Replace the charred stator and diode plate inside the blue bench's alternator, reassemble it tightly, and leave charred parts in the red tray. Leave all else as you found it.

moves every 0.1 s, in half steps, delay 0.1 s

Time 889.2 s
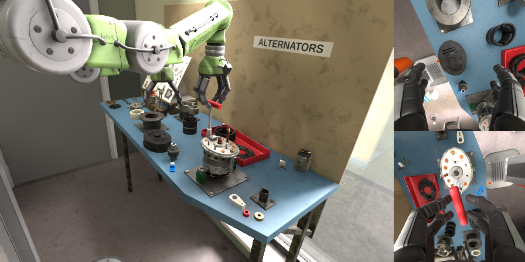C525 R515557429500600500408501461025t518479647i518520647m482521647r482480646e471510367 L468575477500600500597500526126t518573647i518426647m482426647r482574647e410532430

Rt501503499
hold
R500500497t500503499
hold
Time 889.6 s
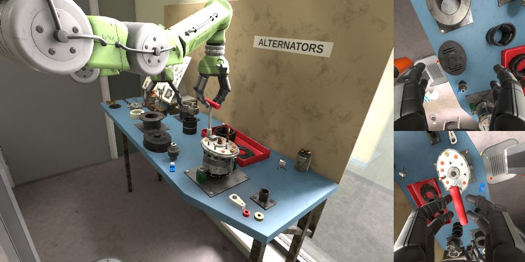C525 R515557429500600500404500471024t519480647i518520647m482521647r482480646e471511368 L468575477500600500597500526126t518573647i518426647m482426647r482574647e410532430

R498498496500506500500m500497498
R498498496500532500500e502496501
R498500499500560500500m500496498
R498500499502574501500m500496499
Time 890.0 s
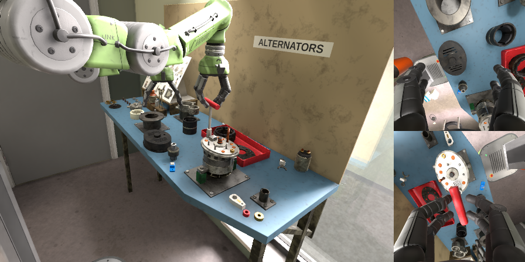C525 R515557429500600500401500485024t519480647i518520647m482521646r482480646e471511367 L468575477500600500597500526126t518573647i518426647m482426647r482574647e410532430

R497498497502572501500t500503499m500495499
R498498496500548500500
Rm500494499
hold
